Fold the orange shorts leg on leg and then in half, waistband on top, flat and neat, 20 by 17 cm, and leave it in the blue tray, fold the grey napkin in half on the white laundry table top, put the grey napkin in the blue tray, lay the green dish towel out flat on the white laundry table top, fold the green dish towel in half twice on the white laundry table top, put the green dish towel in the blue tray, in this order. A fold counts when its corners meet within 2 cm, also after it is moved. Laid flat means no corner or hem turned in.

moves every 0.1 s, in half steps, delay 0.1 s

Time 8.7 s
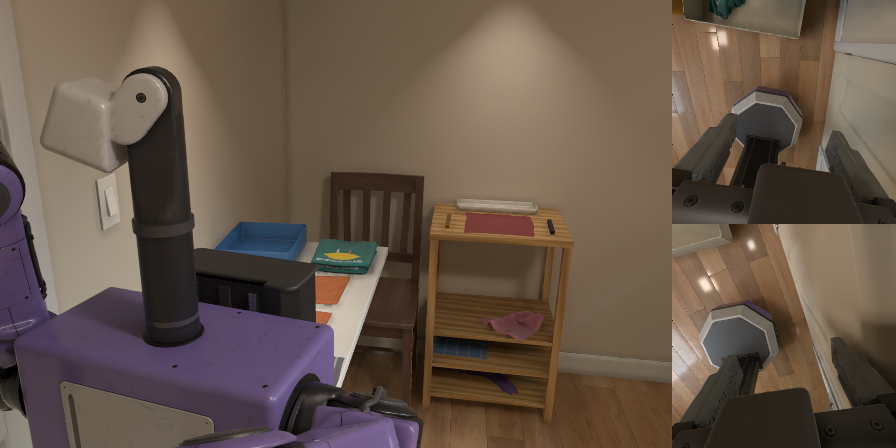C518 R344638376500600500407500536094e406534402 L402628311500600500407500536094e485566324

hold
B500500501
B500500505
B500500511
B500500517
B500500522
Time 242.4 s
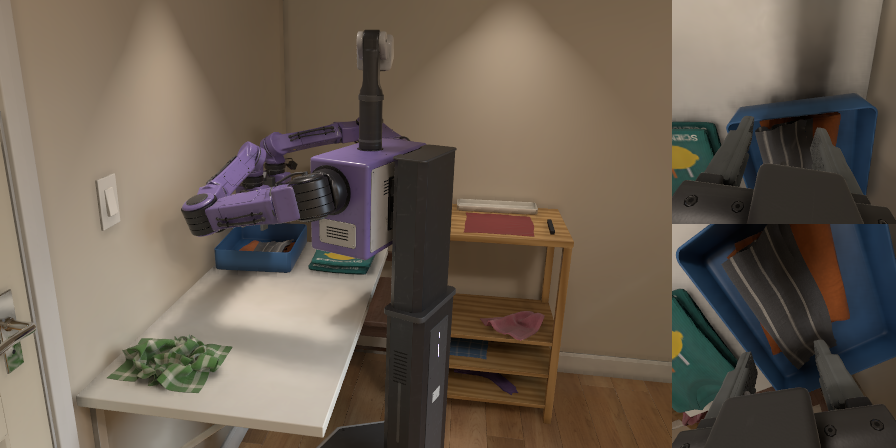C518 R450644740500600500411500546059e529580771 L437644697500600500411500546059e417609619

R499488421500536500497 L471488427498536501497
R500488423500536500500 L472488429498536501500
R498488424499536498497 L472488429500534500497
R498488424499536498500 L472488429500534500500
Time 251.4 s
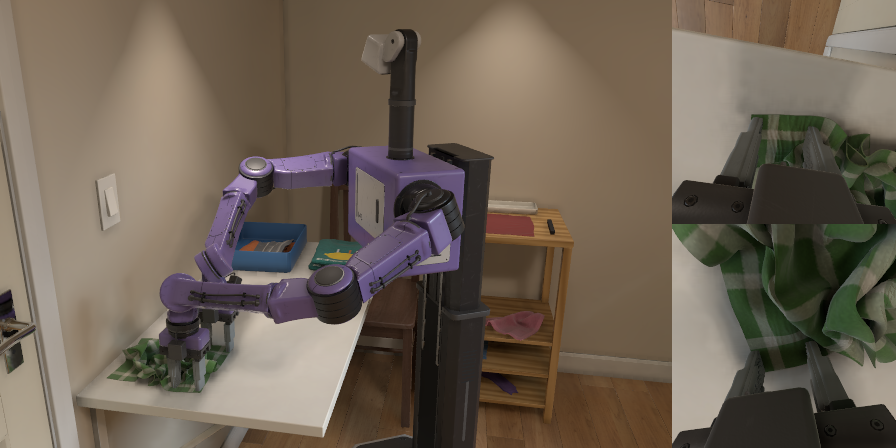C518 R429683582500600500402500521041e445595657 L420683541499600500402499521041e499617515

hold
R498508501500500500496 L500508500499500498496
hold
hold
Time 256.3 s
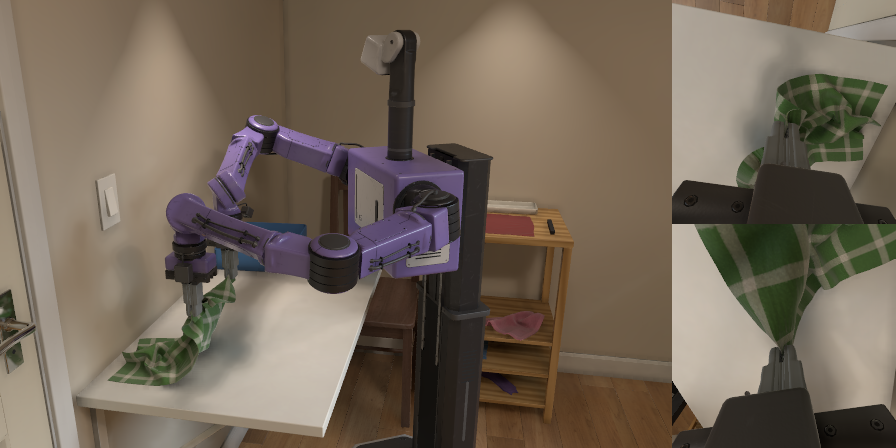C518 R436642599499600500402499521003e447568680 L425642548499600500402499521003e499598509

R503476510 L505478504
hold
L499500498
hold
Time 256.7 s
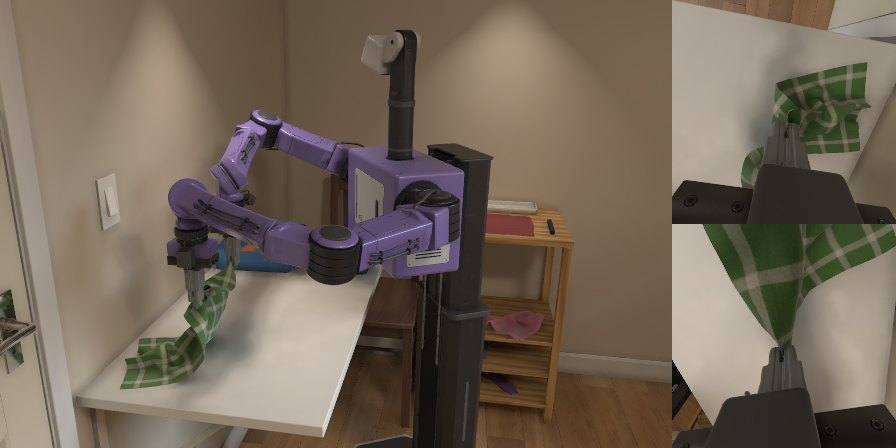C518 R437636602500600500402500521003e448566683 L426636549499600500402500521003e498595509

hold
hold
hold
hold
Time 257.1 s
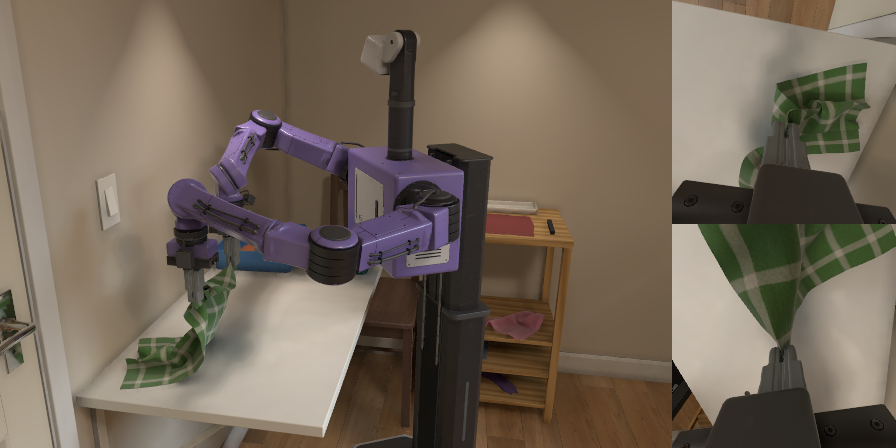C518 R437636601500600500402500521003e448566683 L425636549500600500402500521003e498595509

hold
hold
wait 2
R497478508499494503500 L505478502502494504500
R492456515501488506500 L511456503501488506500
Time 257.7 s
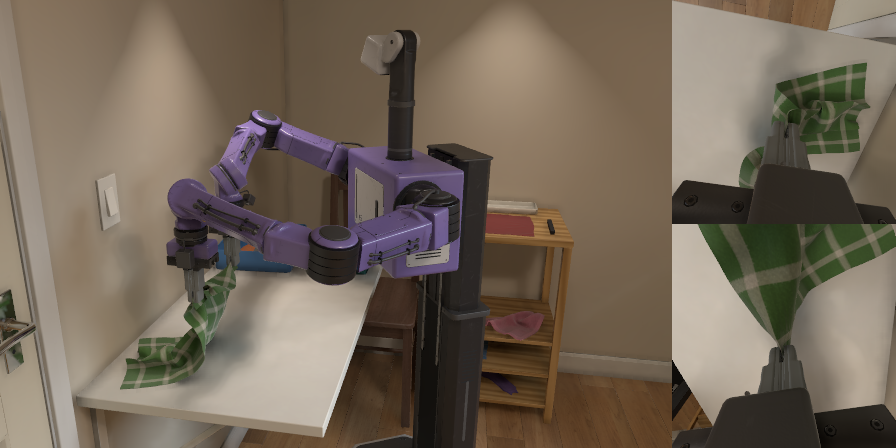C518 R437636601500600500402500521003e448566683 L425636549500600500402500521003e498595509

R488438520501484511500 L516438505501484511500
R486432521502482512500 L519432506501484511500
R486432521502482512500e514478522 L519432506502482512500
R485434519502482512500 L518434504501482511500e512484489
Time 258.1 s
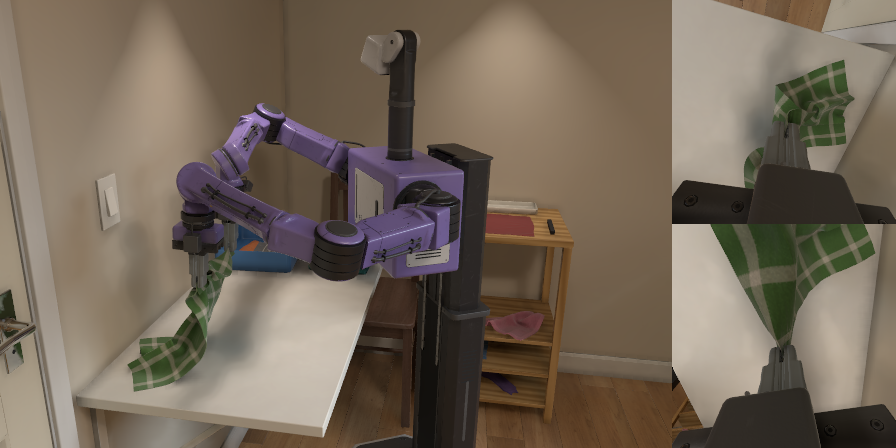C518 R435626605494600500401494512003e451562686 L428626550494600500401494512003e500592507

R483436520501482511500 L518434504501482511500
R483436520501482511500 L519436506501482511500
R483436520501482511500 L520436508501482511500
R484440517500484513500 L519440506499482512500
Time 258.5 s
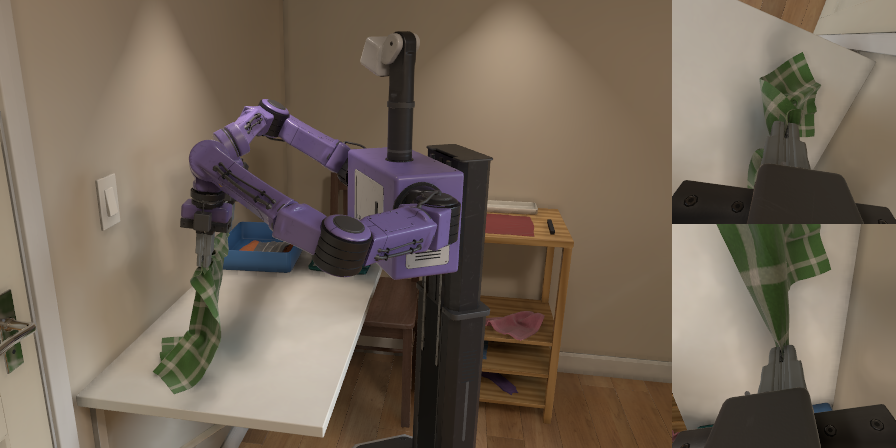C518 R432615608487599500401487502003e453559690 L431615551487599500401487502003e503589505

R485442515500484513500 L519442506499482512500
R482444514500484513500 L518444504499482512500
R482444514499482512500e508492519 L519444506499484512500
R482444514499482512500e505496518 L521444505499484512500
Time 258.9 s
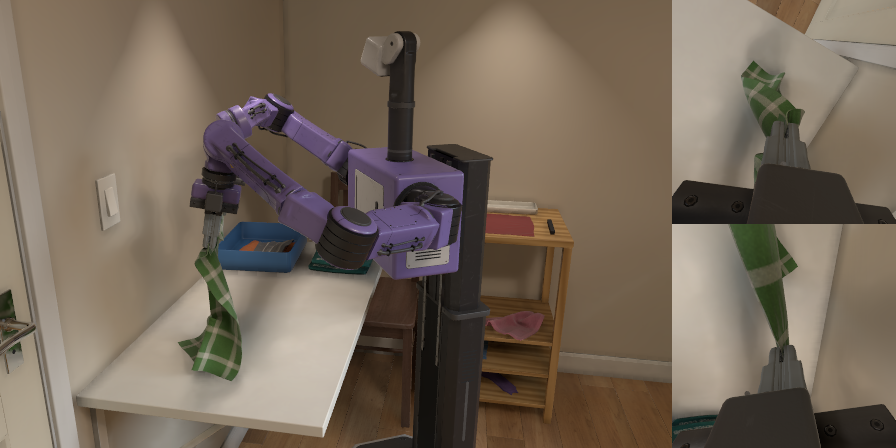C518 R429605611480598498402480492003e456556693 L434605551480598498402480491003e505585504

R482444514499482512500 L522444507499482512500
R482446514499482512500 L520444508498482513500
R483444511498482513500 L520444508497482511500
R481444512498482513500 L520444508497482511500e503472505
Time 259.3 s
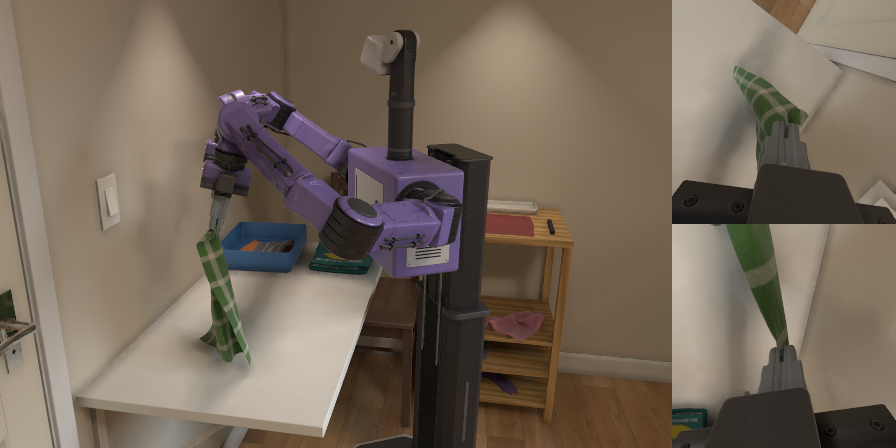C518 R426595613474596495405474482003e457555696 L438595553474596495405473482003e506580503

R481442512498484513500 L521444509497482511500
R482448509497484511500 L521448509497484511500
R488462507 L514462506497488508500
R493480504500494504500
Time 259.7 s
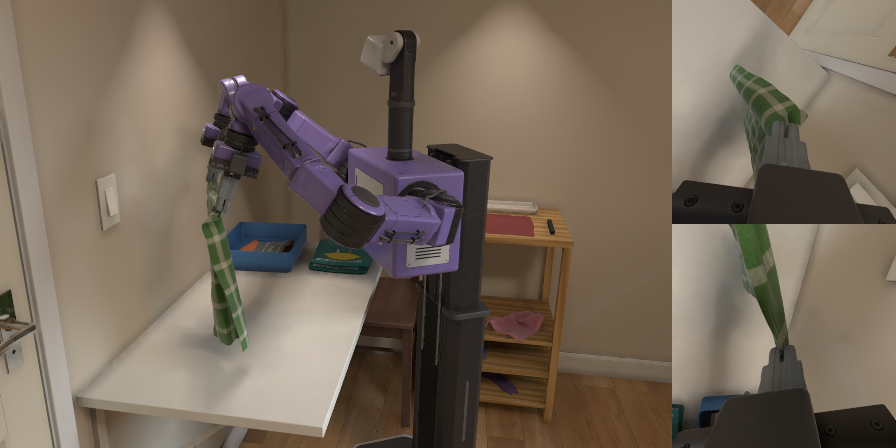C518 R423586615468594490410467473003e459554699 L441586554468594490409467473003e507575504

hold
hold
hold
hold
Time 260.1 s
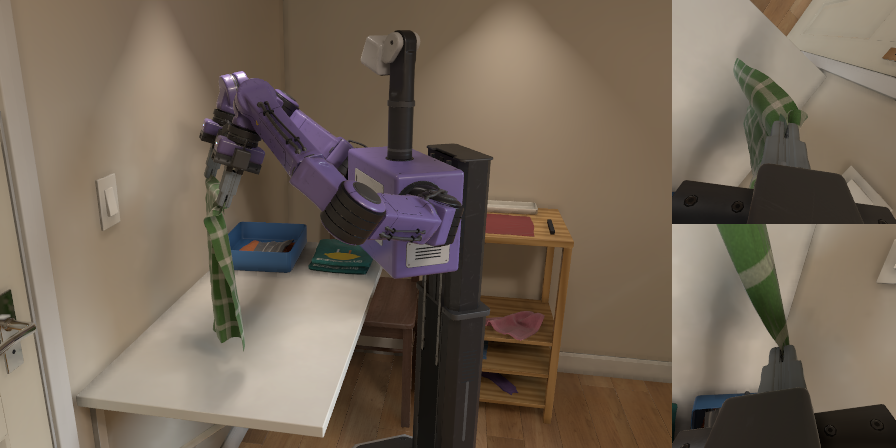C518 R423585615467594490410466472003e459554699 L442585554467594489410466472003e507574504

hold
hold
hold
hold
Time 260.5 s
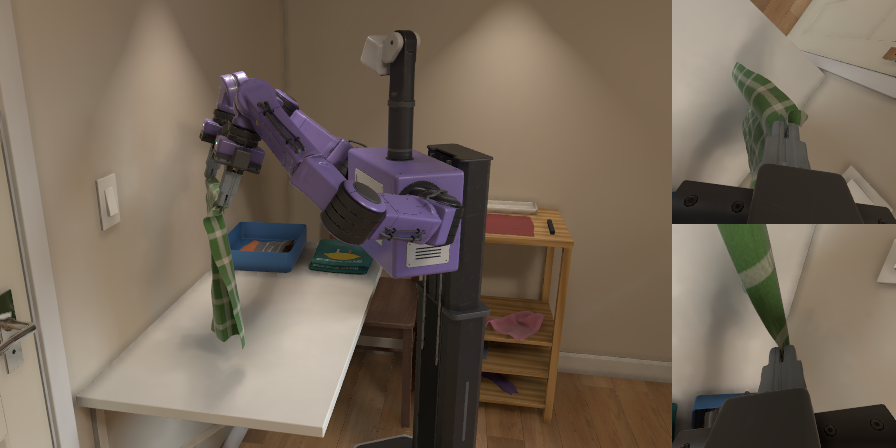C518 R423585615467594490410466472003e459554699 L442585554467594489410466472003e507574504

hold
hold
hold
hold
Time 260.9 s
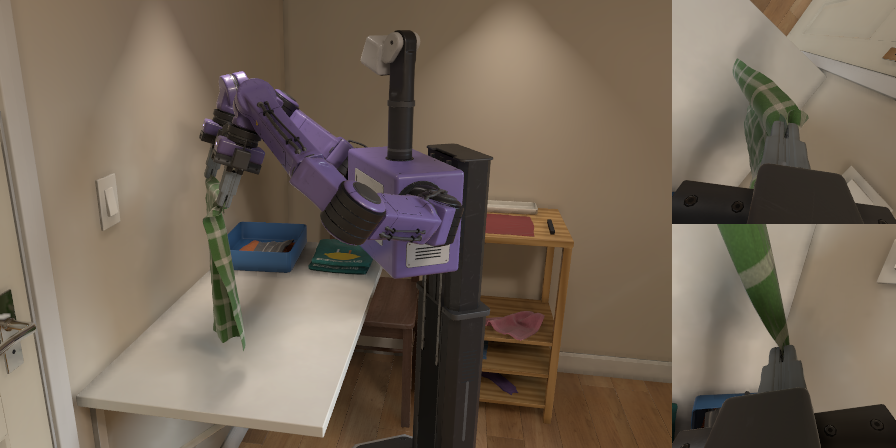C518 R423585615467594490410466472003e459554699 L442585554468594489410466472003e507574504

hold
hold
hold
hold
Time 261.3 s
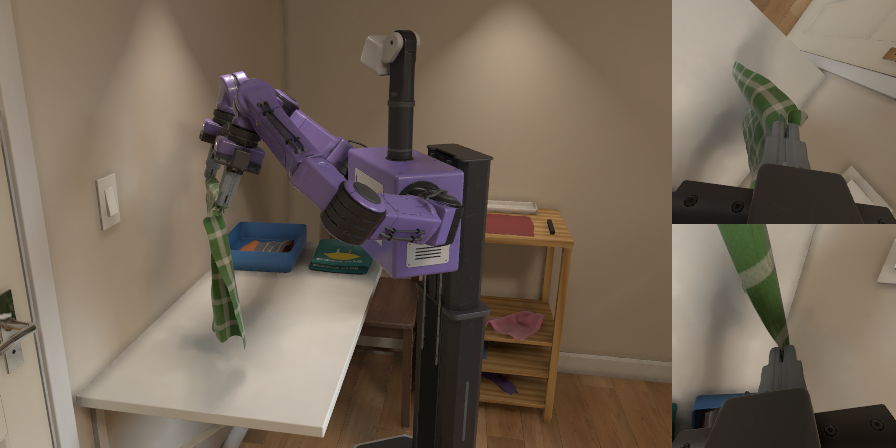C518 R423585615467594490410466472003e459554699 L442585554468594489410466472003e507574504

hold
hold
hold
hold
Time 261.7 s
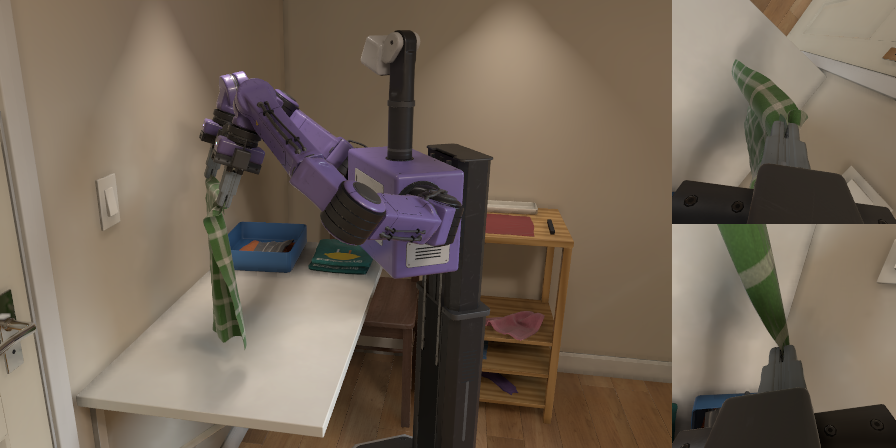C518 R423585615467594490410466472003e459554699 L442585554468594489410466472003e507574504

hold
hold
hold
hold
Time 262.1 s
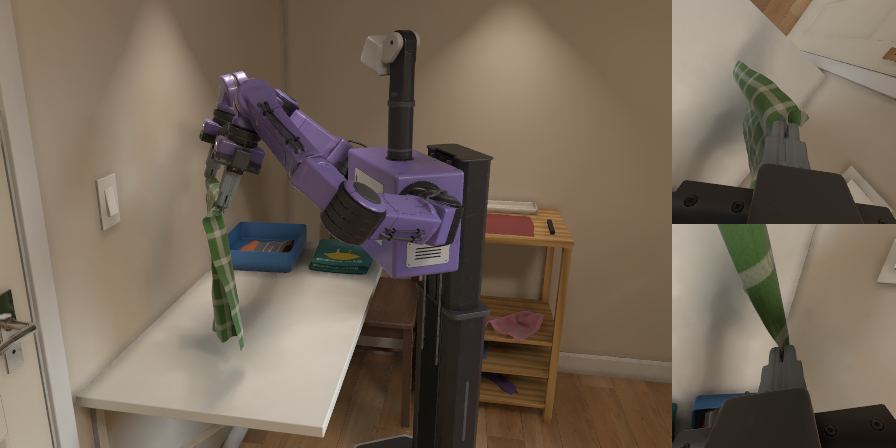C518 R423585615467594490410466472003e459554699 L442585554468594489410466472003e507574504

hold
hold
hold
hold
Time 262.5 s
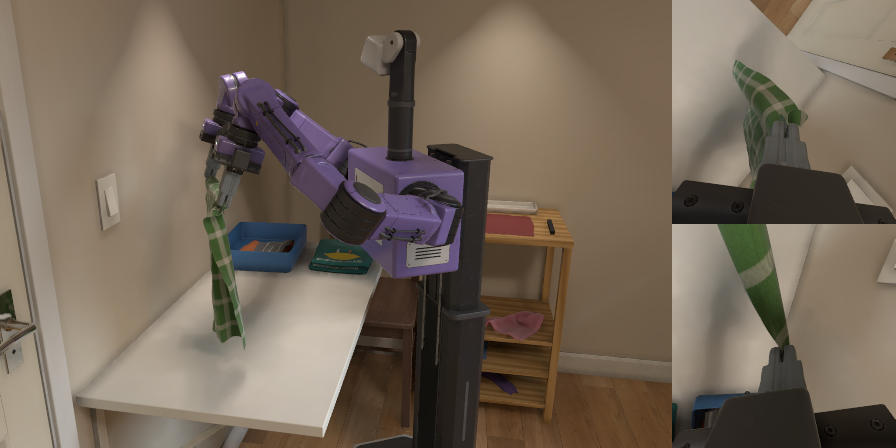C518 R423585615467594490410466472003e459554699 L442585554468594489410466472003e507574504

hold
hold
hold
hold
hold
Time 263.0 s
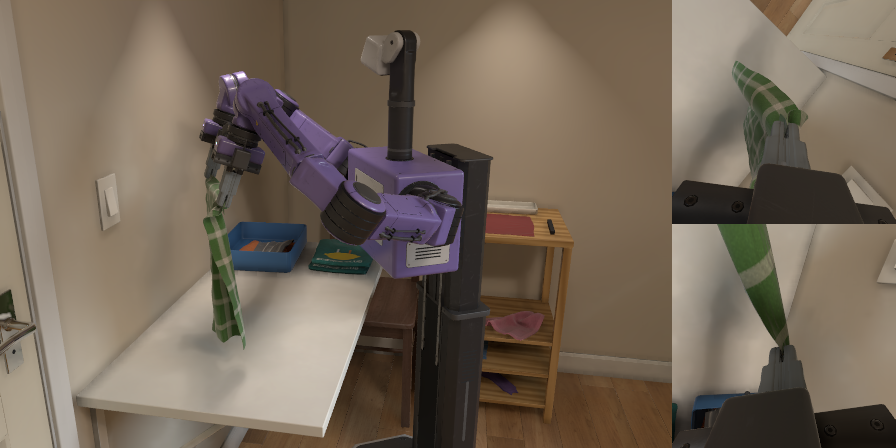C518 R423585615467594490410466472003e459554699 L442585554468594489410466472003e507574504

hold
hold
R499496503 L501496497
R498494505 L503492496
R498490505 L503490494
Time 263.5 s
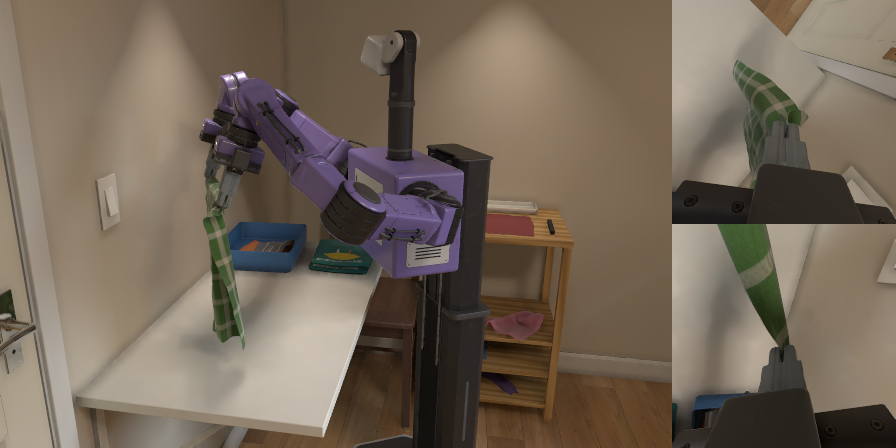C518 R423585615467594490410466472003e459554699 L442585554468594489410466472003e507574504

R499490507 L503490494
R499490507 L503490492
R497490506 L501490493
hold
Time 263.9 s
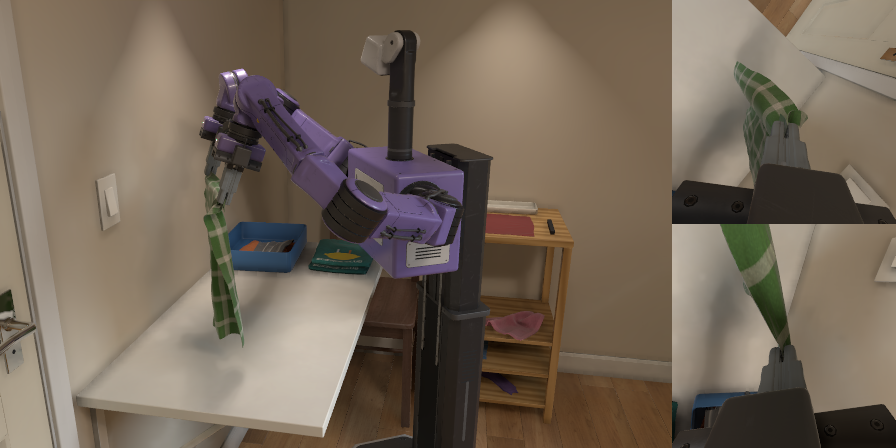C518 R423583616467594490410466472003e460553700 L442583554467594490410466472003e508573504

hold
hold
hold
hold
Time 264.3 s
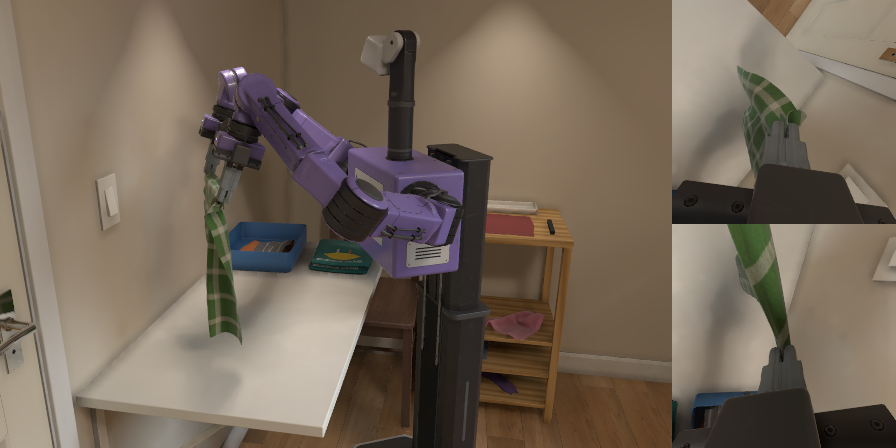C518 R422582616468594490410466472003e460553700 L442582553467594490410466472003e508572504

hold
hold
hold
hold
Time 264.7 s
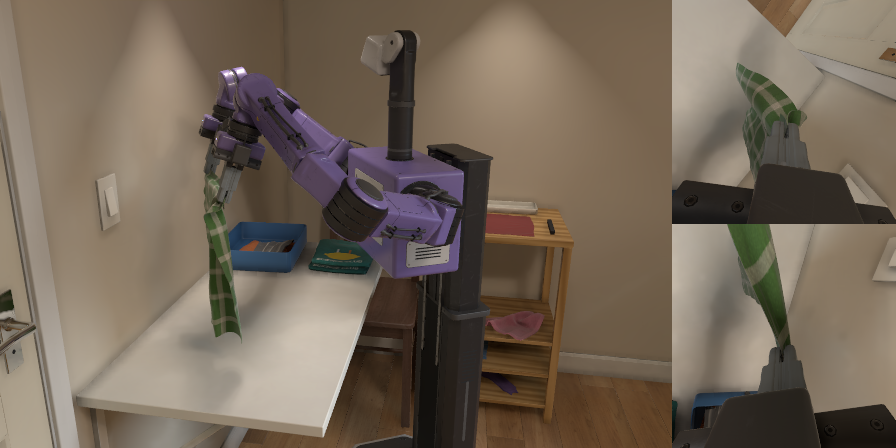C518 R422582616468594490410466472003e460553700 L442582553467594490410466472003e508572504

hold
hold
hold
hold
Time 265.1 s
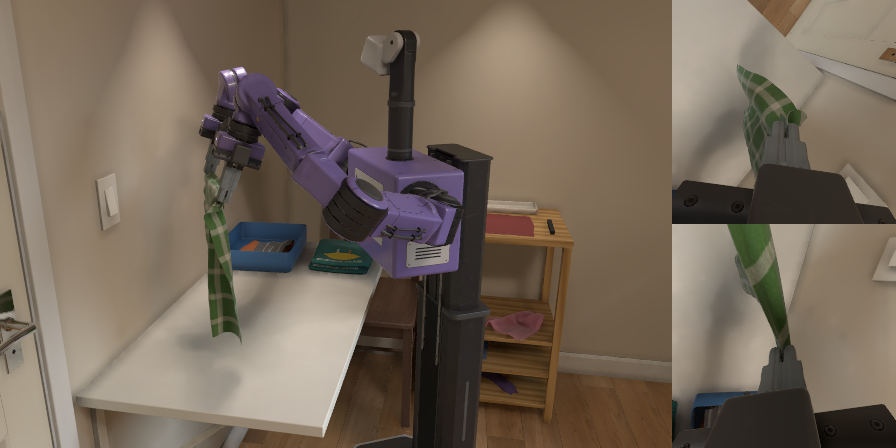C518 R422582616468594490410466472003e460553700 L442582553467594490410466472003e508572504

hold
hold
hold
hold
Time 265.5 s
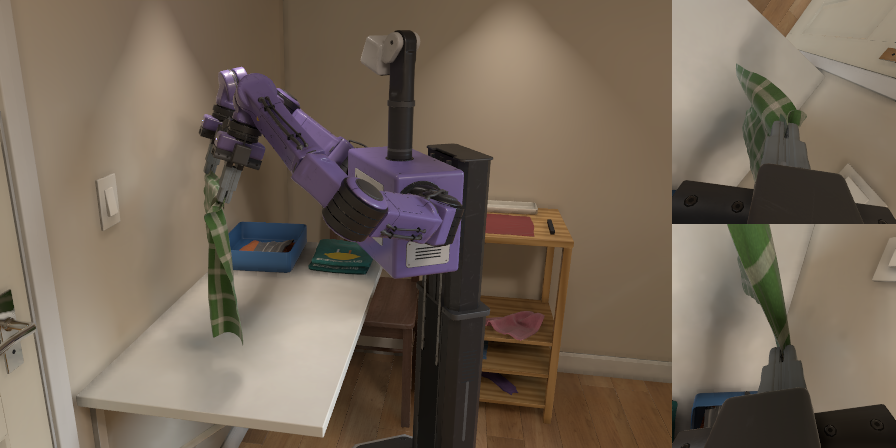C518 R422582616468594490410466472003e460553700 L442582553467594490410466472003e508572504

hold
L502500495500500500509
hold
L503500494
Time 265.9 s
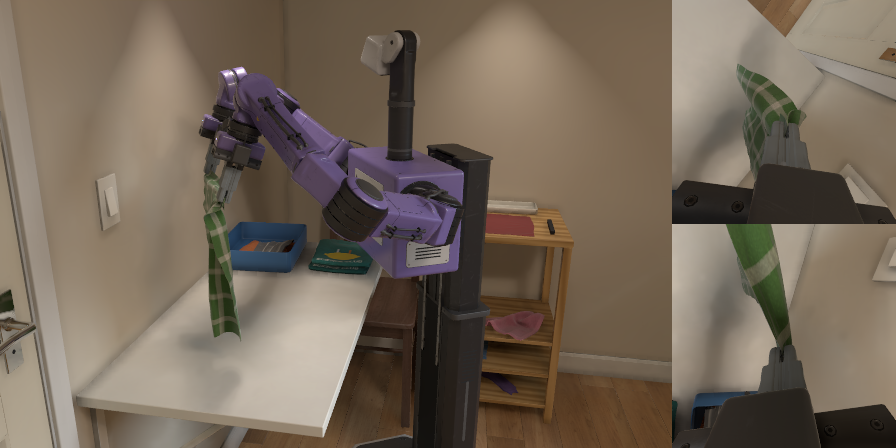C518 R422582616467594490410466472003e460553700 L442582553467594490410466472004e508572504

L503500494
hold
L502500495
L502500495
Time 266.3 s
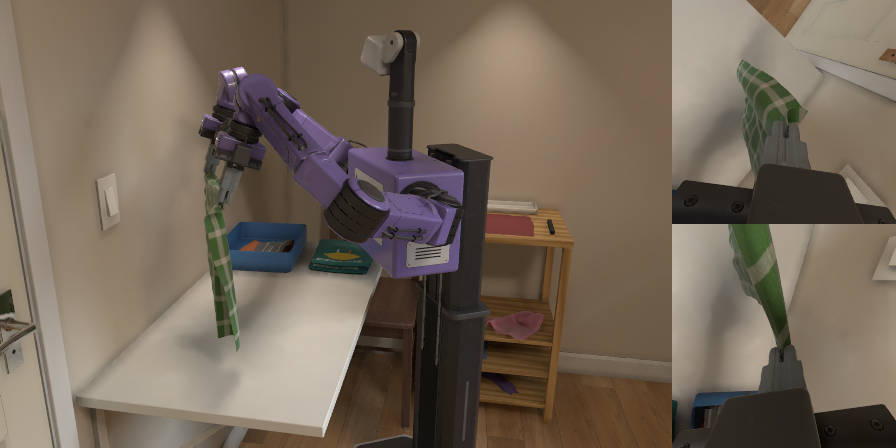C518 R422582616467594490410466472003e460553700 L442582552467594490410466472004e509572504

L501500493
hold
L503500494
hold
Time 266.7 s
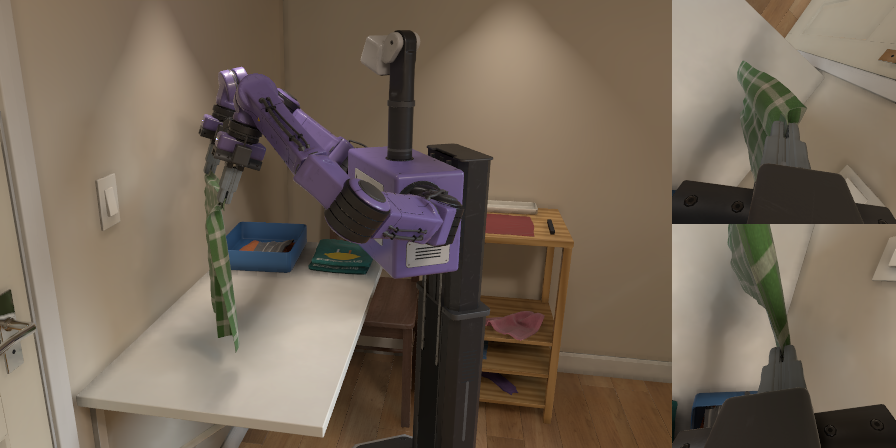C518 R422582616467594490410466472003e460553700 L442582552467594490410466472003e509573503

L503500496
hold
R501500502
hold
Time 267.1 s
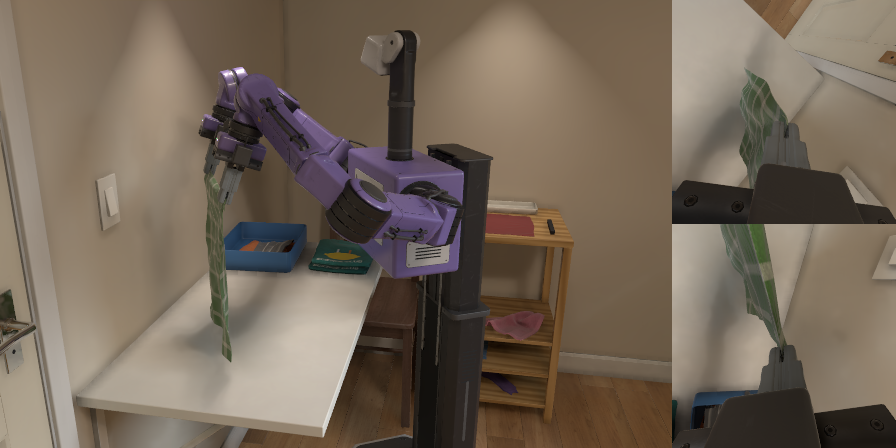C518 R422582616467594490410466472003e460553700 L443582551467594490410466472003e510573503

hold
hold
hold
hold
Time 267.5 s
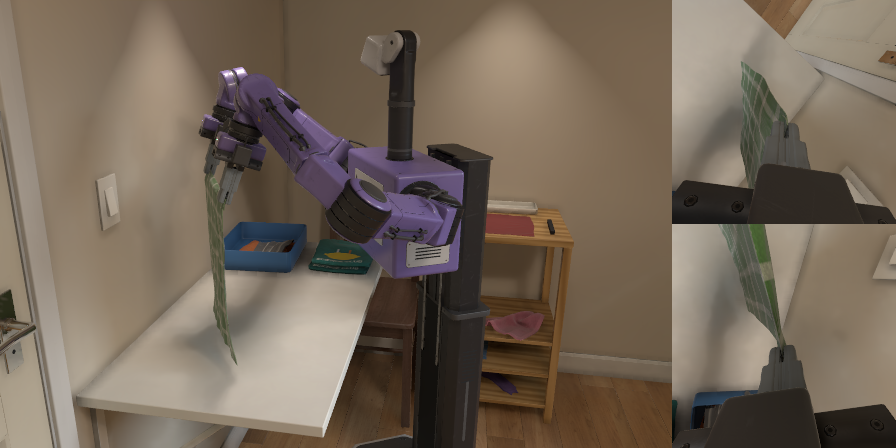C518 R422582616467594490410466472003e460553700 L443582551467594490410466472003e510573503

hold
hold
hold
hold
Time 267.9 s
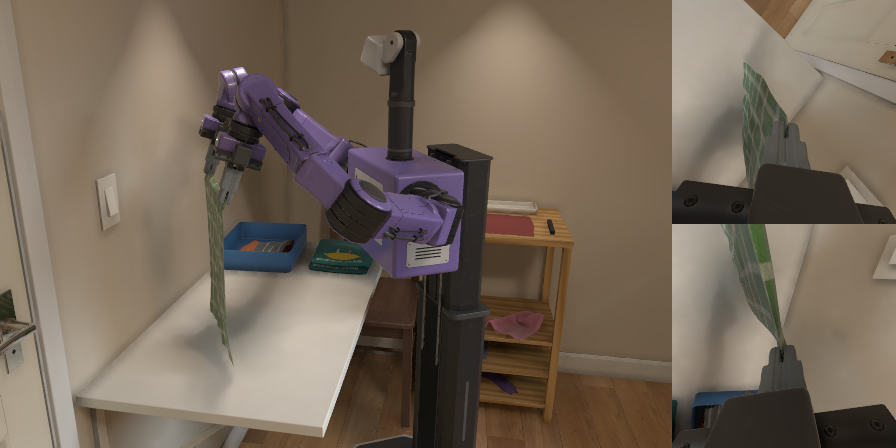C518 R422582616467594490410466472003e460553700 L443582551467594490410466472003e510573503

hold
hold
hold
hold
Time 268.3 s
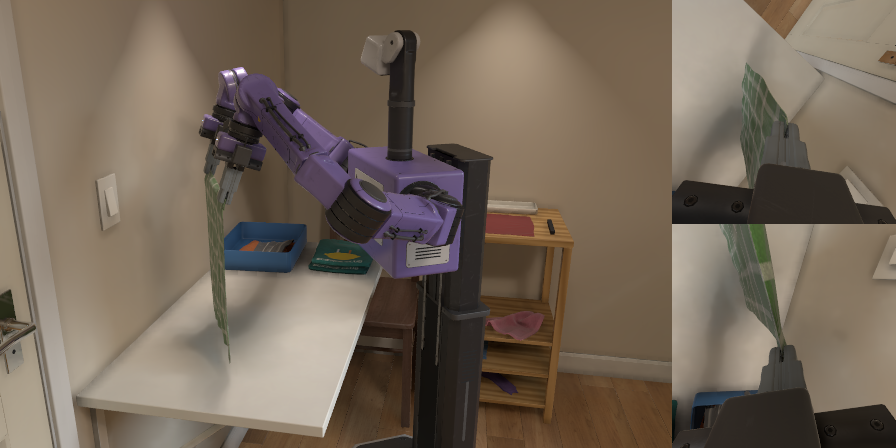C518 R422582616467594490410466472003e460553700 L443582551467594490410466472003e510573503

hold
hold
B499500497
B498500488
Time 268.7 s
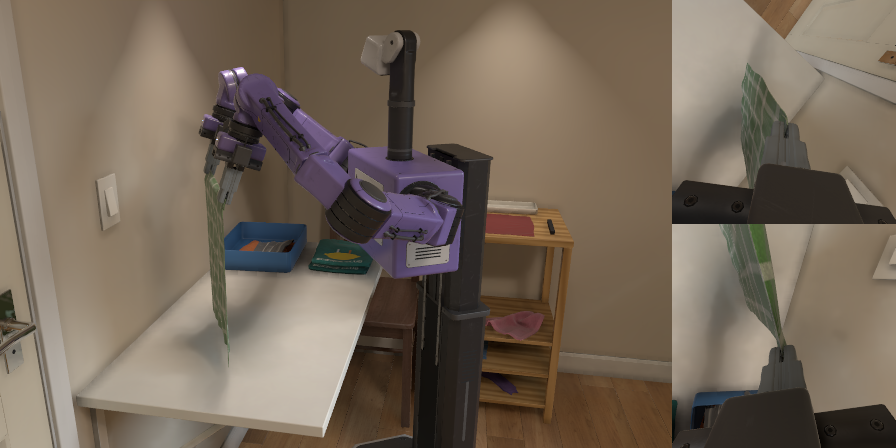C518 R422582616467594490410466472003e460553700 L443582551467594490410466472003e510573503

B495500473
R500498504 L499498503 B492500457
B490501444
R502498508 B488501434
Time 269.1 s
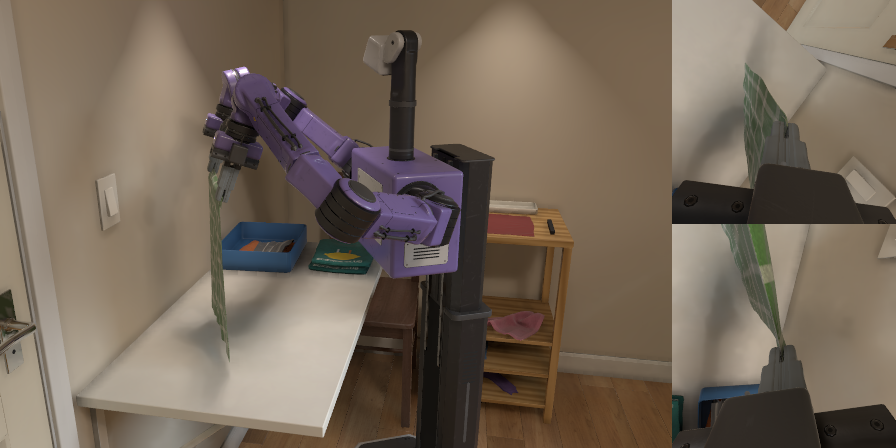C518 R424582624467594493409466478003e467553706 L440583558467594493409466478003e504573506

L502498504 B487501427
B486501424
R503498501 B486501423
B486501426
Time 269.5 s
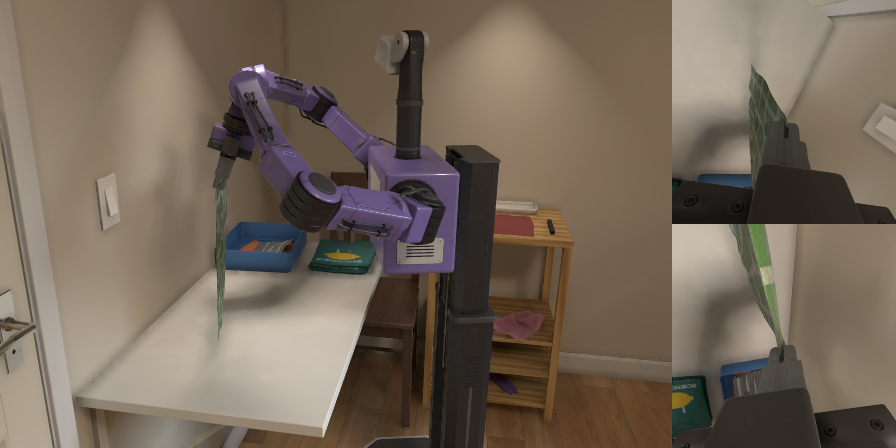C518 R432582652466594499406466496003e491553723 L434582584466594499406466497003e486572520

B487501432
B489501442
R499500498 B492500455
B495500470
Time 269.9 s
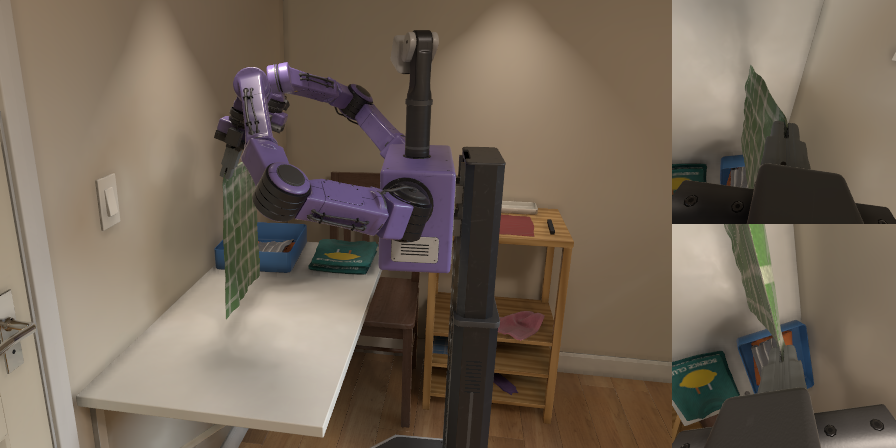C518 R446582676466594506407466515003e517553734 L435582609466594505407466515003e473572535

R495500496 L497502495 B497500485
R495500496500500500500 L496502493
R498500496
hold
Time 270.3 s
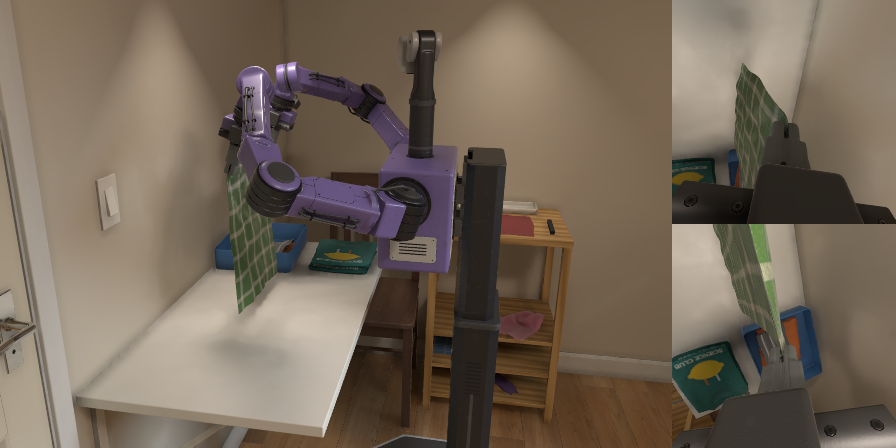C518 R450582682467594508408466520003e525553736 L435582616467594507408466521003e469572540

hold
R501500502
hold
hold
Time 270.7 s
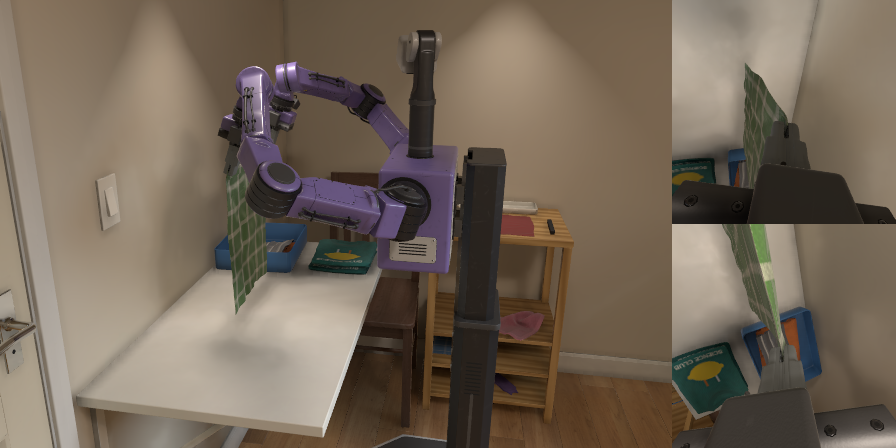C518 R450582682466594507408466520003e525553736 L435582615467594508408466520003e469573540

hold
hold
hold
hold
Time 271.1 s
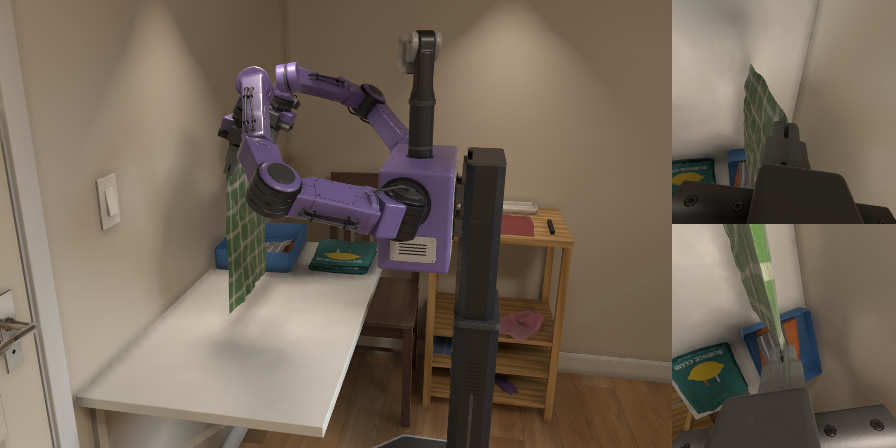C518 R450582681466594507408466520003e525553736 L435582615467594508408466520003e469572540

hold
hold
hold
hold
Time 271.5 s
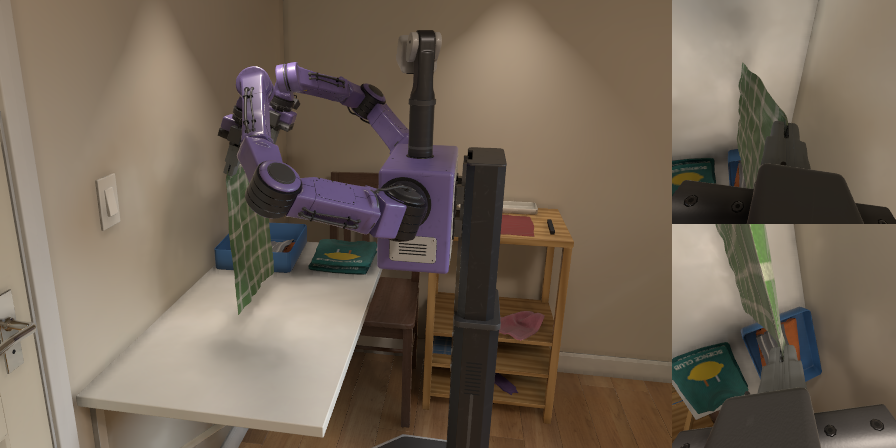C518 R450582681466594507408466520003e525553736 L435582615467594508408466520003e469572540

hold
hold
hold
hold
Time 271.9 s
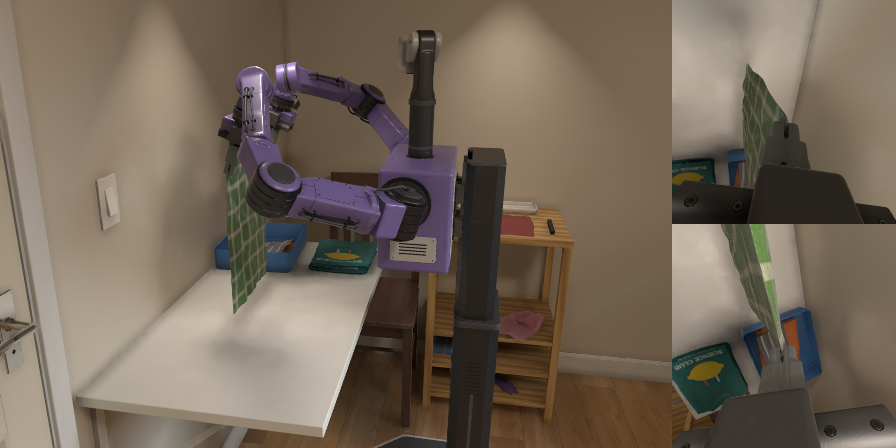C518 R450582682466594507408466520003e525553736 L435582615467594508408466520003e469572540

hold
hold
hold
hold
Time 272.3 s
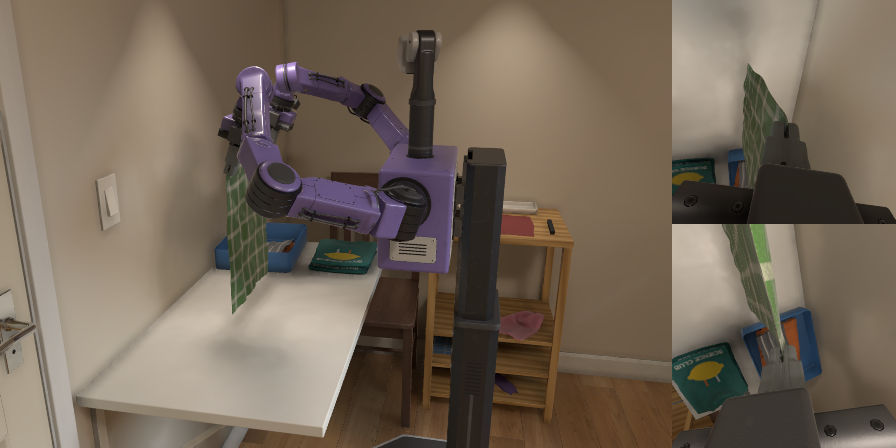C518 R450582682466594507408466520003e525553736 L435582615467594508408466520003e469572540

hold
hold
hold
hold
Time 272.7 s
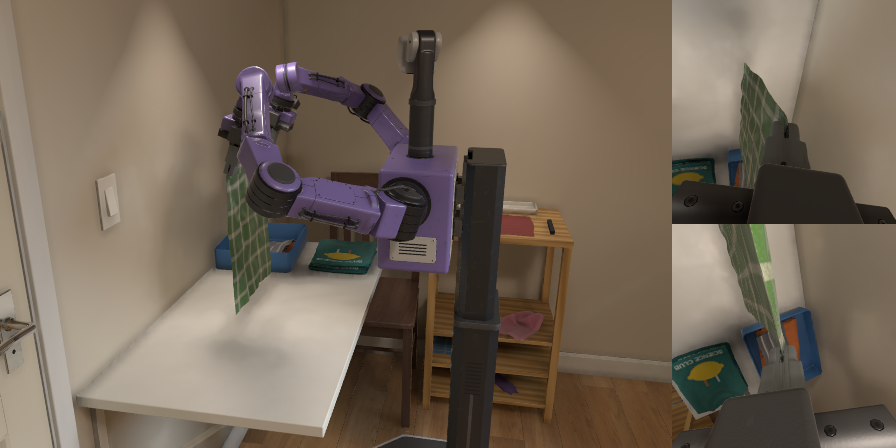C518 R450582682466594507408466520003e525553736 L435582615467594508408466520003e469572540

hold
hold
hold
hold
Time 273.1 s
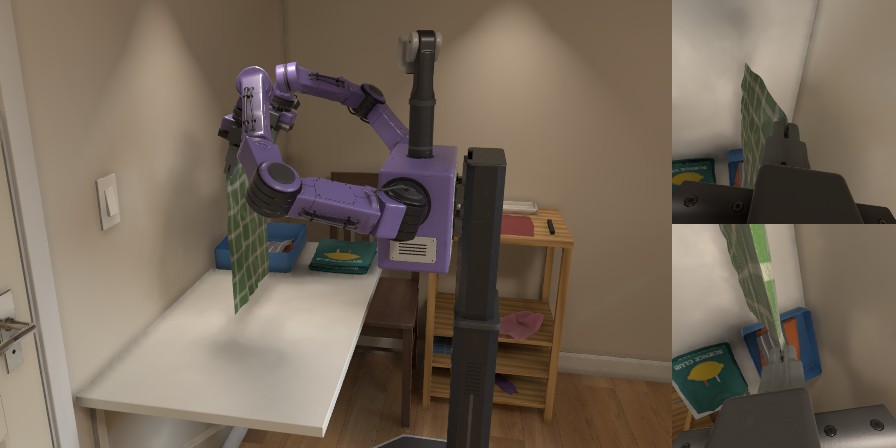C518 R450582682466594507408466520003e525553736 L435582615467594508408466520003e469572540

hold
hold
hold
R485500501501500502500 L485500501501500502490
R468502503502500504500 L468502503502500504500
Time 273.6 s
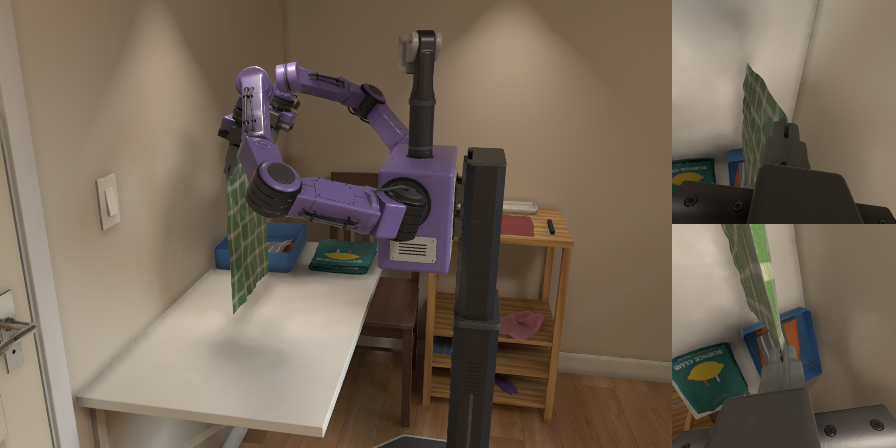C518 R450582682466594507408466520003e525553736 L435582615467594508408466520003e469572540

R454502504501500506500 L454502504500500504500
R448504505501500506500 L448504505501500506500
R448504505501500506500 L448504505501500506500
R451502505501500506500 L451502505502500508500
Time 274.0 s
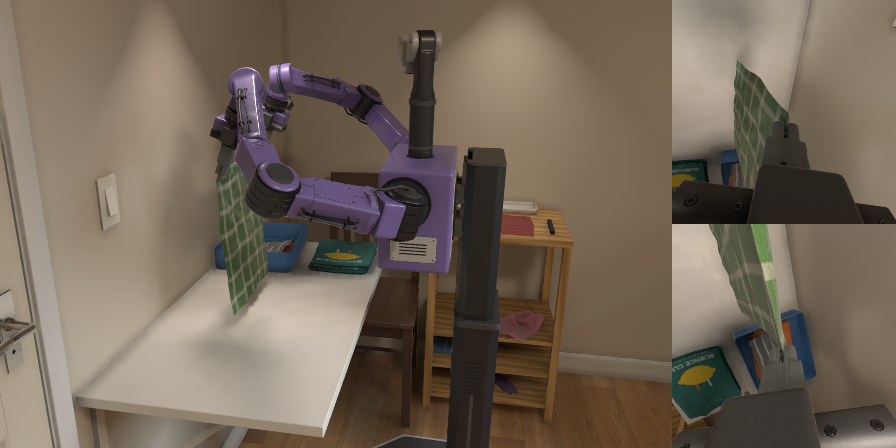C518 R444583682464593508409463519003e522554734 L429583616465593508409464520003e469573541

R453502505502500508500e476512488 L453502505
R453502505e476514488 L452502503501500506500
R453502505501502506500e475514486 L450502504501500506500
R451502505501502506500 L451502505501500506500
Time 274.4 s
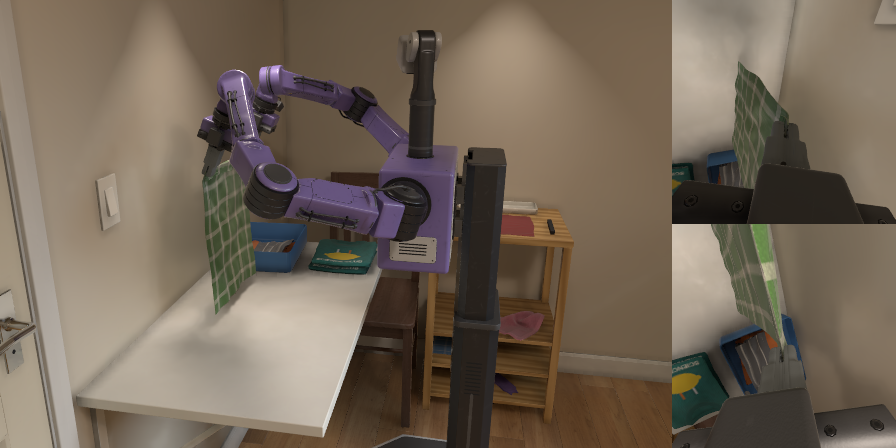C518 R435583683461592508410460519003e517555731 L421583616462592509410461520003e468574543

R451502505502500508500 L451502505502500508500
R450502504502500508500 L453502505
R451502505502500508500 L452502503502500508500
R451502505 L452500503501500506500
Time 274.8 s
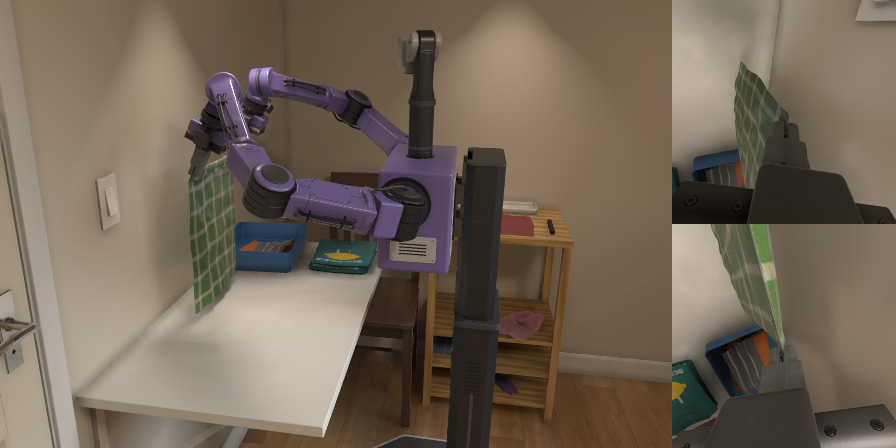C518 R427583684458590509412457519003e513557728 L412584617459591510411458519003e467575546

R453502505501500506500 L450502504499500507500
R452502503501500506500 L451502505499500507500
R453502505502500508500e476514481 L451502505502502508500e491512521
R451502505502500508500e476516481 L451502505502502508500
